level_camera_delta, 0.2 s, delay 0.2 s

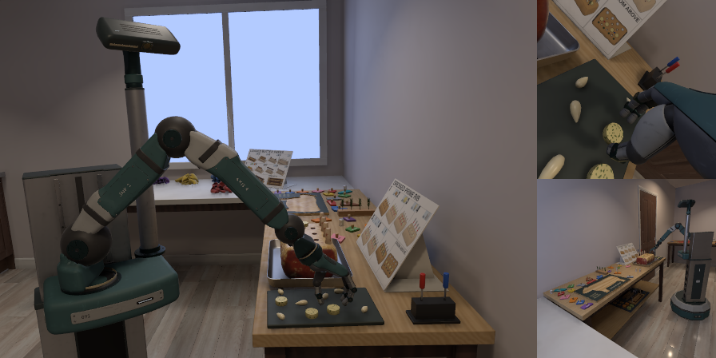R 155 511 942, 0 100 0, 100 0 6, 45, tips 15 17 124, 24 77 125, 6 77 125. Base. Camera 559, -1 19 98, 100 3 0

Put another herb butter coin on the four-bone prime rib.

R502519500500500500499t500500500i500500500m500500500 B500500500
